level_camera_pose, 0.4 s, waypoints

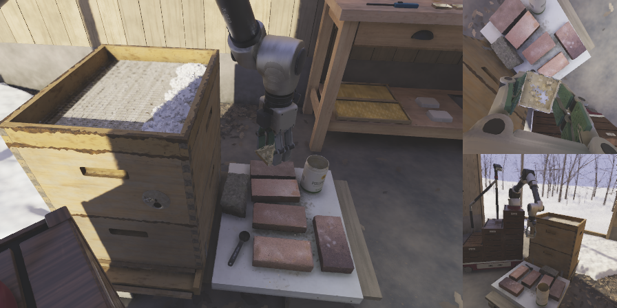R 117 462 560, 4 100 2, 49 0 -87, 60. Camera 931, 1 65 76, 100 -1 0
R529615390504600502549500413060

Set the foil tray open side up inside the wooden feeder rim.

R509584401503600501549500413057
